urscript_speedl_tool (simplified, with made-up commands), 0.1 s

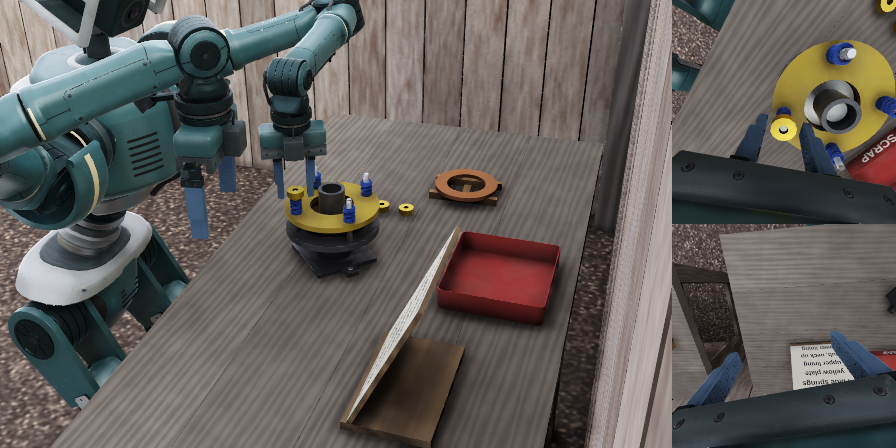R -169 549 980, -1 100 0, 18 0 98, 110. L -91 740 1368, 0 100 0, 99 0 11, 41. Base. Camera 898, -1 51 86, 100 3 0

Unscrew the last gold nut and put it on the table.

right: speedl(in_tool([0.000, 0.000, 0.000, 0.00, 0.00, 0.00]), a=5)
right: rq_move(0)
left: speedl(in_tool([0.000, 0.000, 0.000, 0.00, 0.00, 0.00]), a=5)
left: rq_move(204)
set_base([0.000, 0.000, 0.00])
